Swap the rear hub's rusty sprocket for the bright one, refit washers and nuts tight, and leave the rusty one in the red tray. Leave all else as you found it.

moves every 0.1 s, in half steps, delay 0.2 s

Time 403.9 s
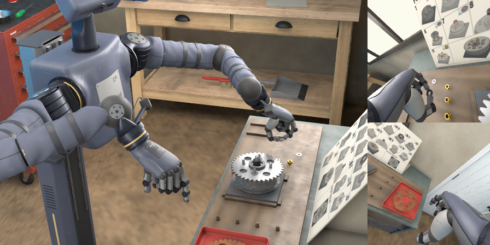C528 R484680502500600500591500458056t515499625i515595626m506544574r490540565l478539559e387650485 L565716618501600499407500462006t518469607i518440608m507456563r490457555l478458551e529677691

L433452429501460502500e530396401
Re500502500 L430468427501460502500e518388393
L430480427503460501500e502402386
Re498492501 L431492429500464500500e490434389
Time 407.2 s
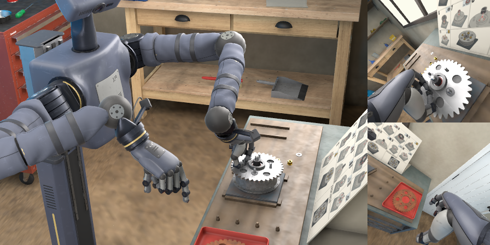C528 R484680502500600500591500458056t515499625i515595626m506544574r490540565l478539559e387650485 L536719587500600500440500420006t518469607i518439608m507456563r490457555l478458551e530647641

L498494501t499505500i499495500m500500501
L498488501t499506500i499493500m500501505r500501502l500501501
L501472502500504500500i499494500m500502507r500502506l500501504
L503458503500510500500m500501507r500504506l500502504e497460512
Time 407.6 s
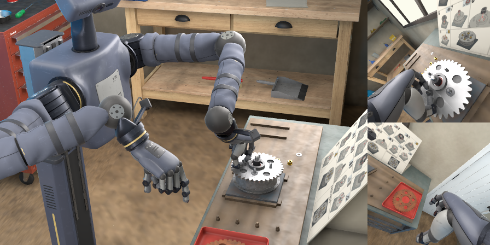C528 R484680502500600500591500458056t515499625i515595626m506544574r490540565l478539559e387650485 L536718587501600500440501420012t518473607i518436608m507456564r490457555l478458551e530646642

L511450511501520502500m500500506r500501506l501502506e497450523
L523452518500528500500r500500504
L543468534500538500500m500499503r500499503l501501504
L562488550500548500500r500500502
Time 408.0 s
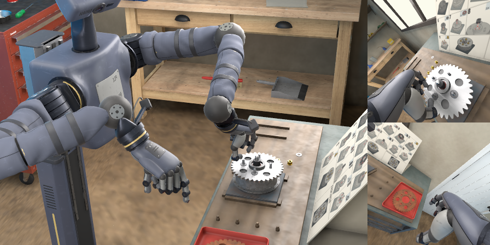C528 R483680502500600500591500458056t515499625i515595626m506544574r490540565l478539559e387650485 L538708590500600500430500429017t517476607i517431608m507457573r490460563l478461557e530637647

L576500561500558500500r500500502
L582504565500568500500l500500501e504494627
L585512566500574500500e495504632
L583524567500576500500e488522635
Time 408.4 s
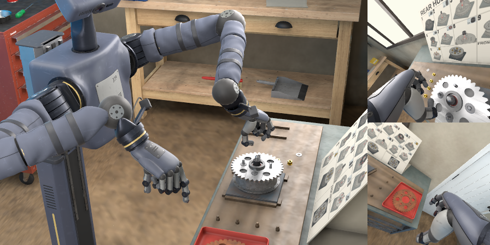C528 R484680502500600500591500458056t515499625i515595626m506544574r490540565l478539559e387650485 L554707602500600500406500465018t517476607i517431608m507456574r490459566l479461559e532635670

L579536564500576500500e481534625
L576548561498576501500e476538608
L574552558497572499500e477536584
L571554555497566499500
